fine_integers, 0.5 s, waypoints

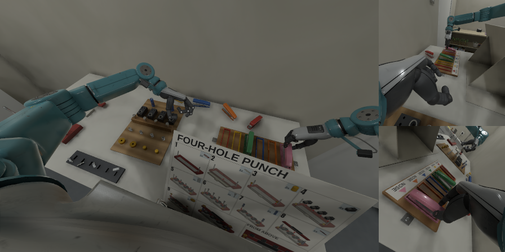R 529 -295 54, 0 0 -100, 0 100 0, 5, tips 17 31 124, 18 58 126, 7 45 63. L 457 162 135, -59 -40 -70, -57 82 0, 19, tips 17 -23 107, 17 -70 108, 7 -44 74. Base. Camera 153 24 534, 56 20 -80, 33 -94 0
52891,-29466,5373,36,-31414,-31,489,1669,3131,12436,1755,5774,12556,657,4466,6299,45681,16160,13498,7056,-22611,2909,1932,1682,-2280,10669,1701,-7042,10750,651,-4381,7392,0,0,0

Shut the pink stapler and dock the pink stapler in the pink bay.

53515,-29475,4914,43,-31424,-12,0,1968,5035,11736,1920,4072,11876,658,4471,6295,45692,16174,13500,7058,-22612,2911,1922,1676,-2274,10669,1698,-7049,10745,653,-4383,7405,-1,4,0
